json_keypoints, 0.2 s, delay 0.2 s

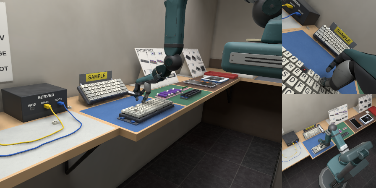R 519 22 872, 14 2 -99, 99 -2 14, 10, tips 15 30 124, 15 65 125, 6 44 74. Camera -23 775 1138, 56 -79 -25, -80 -59 6
{"arm": {"points": [502.1, 19.4, 990.8, 504.5, 22.6, 870.0, 533.8, 22.1, 874.2], "thumb": [15.2, 29.8, 124.1], "index": [15.2, 65.0, 125.4], "middle": [6.1, 43.7, 74.2]}}

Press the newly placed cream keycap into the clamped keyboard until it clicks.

{"arm": {"points": [504.1, 19.0, 999.4, 505.8, 21.9, 878.5, 536.4, 21.4, 882.9], "thumb": [15.3, 28.4, 124.7], "index": [15.0, 65.2, 125.3], "middle": [5.9, 43.8, 73.7]}}
